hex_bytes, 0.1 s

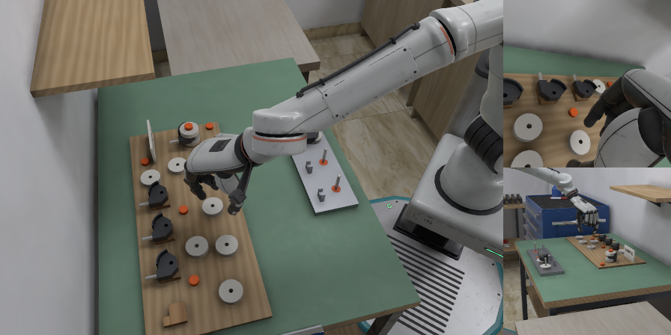R -81 723 515, 1 100 0, -87 1 50, 35, tips 21 27 176, 21 106 178, 9 61 105, -14 57 93, -30 55 85. Base. Camera 827, -1 77 64, 100 1 0

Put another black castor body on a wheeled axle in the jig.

92C836804800800800BDC800800800800800800800800800800800800800800800800800800
